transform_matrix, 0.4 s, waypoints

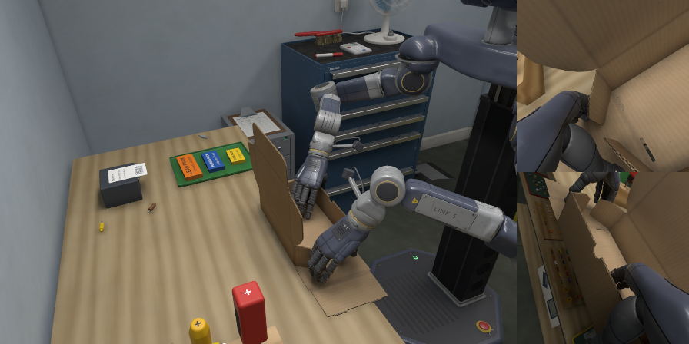R 495 -58 814, 4 2 -100, 75 66 5, 96, tips 15 -12 123, 21 105 124, 4 106 125, -13 106 122, -28 105 102. L 558 169 829, -14 -12 -98, -99 1 14, 87, tips 15 4 124, 20 -99 125, 4 -97 125, -13 -98 122, -28 -97 106. Base. Camera 895 700 1480, -25 -80 -54, -94 33 -6
right matrix: -0.661 0.749 0.039 0.495 0.750 0.661 0.025 -0.058 -0.007 0.046 -0.999 0.814; gripper: 0.096; thumb: 0.015 -0.012 0.123; index: 0.021 0.105 0.124; middle: 0.004 0.106 0.125; ring: -0.013 0.106 0.122; little: -0.028 0.105 0.102
left matrix: 0.009 -0.990 -0.143 0.558 -0.992 0.009 -0.124 0.169 0.125 0.143 -0.982 0.829; gripper: 0.087; thumb: 0.015 0.004 0.124; index: 0.020 -0.099 0.125; middle: 0.004 -0.097 0.125; ring: -0.013 -0.098 0.122; little: -0.028 -0.097 0.106
base: 0.000 0.000 0.000

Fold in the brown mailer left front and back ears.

right matrix: -0.667 0.745 0.002 0.491 0.745 0.667 0.002 -0.059 0.000 0.003 -1.000 0.806; thumb: 0.016 -0.012 0.123; index: 0.021 0.106 0.124; middle: 0.006 0.099 0.127; little: -0.028 0.104 0.103
left matrix: 0.003 -1.000 -0.004 0.558 -1.000 -0.003 -0.021 0.102 0.021 0.004 -1.000 0.822; gripper: 0.096; thumb: 0.015 0.014 0.123; index: 0.022 -0.109 0.123; middle: 0.004 -0.106 0.125; ring: -0.013 -0.107 0.122; little: -0.028 -0.104 0.103
